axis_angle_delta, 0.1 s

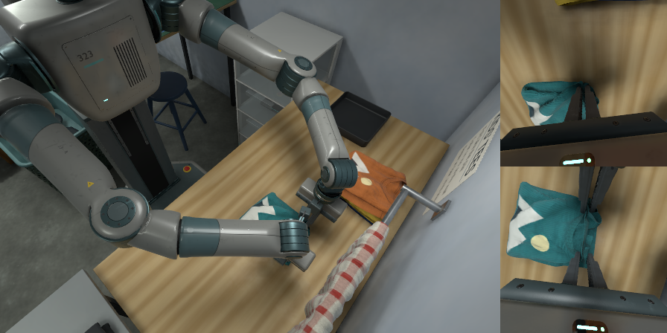R 732 22 799, -7 18 -98, 100 6 -6, 18. L 718 137 801, -8 -18 -98, 100 4 -9, 8. Base. Camera 822 -233 1608, -38 43 -82, 75 67 0

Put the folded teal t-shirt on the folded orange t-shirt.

right position: 0.0 -0.1 0.1; rotation: -0.64 0.77 0.01 0.6; gripper: 3.5
left position: -0.2 0.0 -0.6; rotation: 0.47 0.85 0.22 0.3; gripper: 0.6
base: 0.0 0.0 0.0
